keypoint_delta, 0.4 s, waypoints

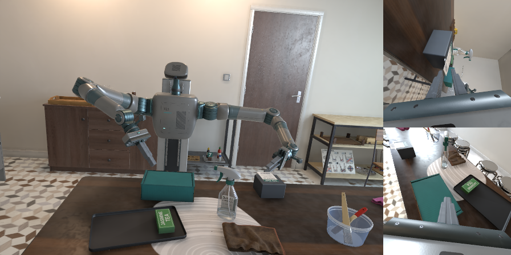R -145 464 1091, 60 71 -38, -53 0 -85, 0. L 443 530 1268, -70 22 -67, 3 -94 -34, 27. Base. Camera 617, 2 25 97, 100 -7 0

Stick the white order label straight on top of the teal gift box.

R500500500 L488503489 B500500500
